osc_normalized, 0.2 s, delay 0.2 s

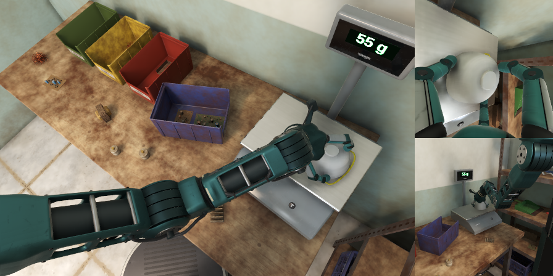R 244 -631 157, -7 -72 -69, -89 -26 36, 95, tips 0 -64 152, 34 20 151, -55 32 153. Camera 17 -359 801, 46 5 -88, -14 -98 -13

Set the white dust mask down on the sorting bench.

[-0.092, 0.131, 0.115, 0.000, 0.000, 0.000, -0.05, 0.000, 0.000, 0.000, 0.000, 0.000, 0.000, 0.002, 0.007, 0.001]
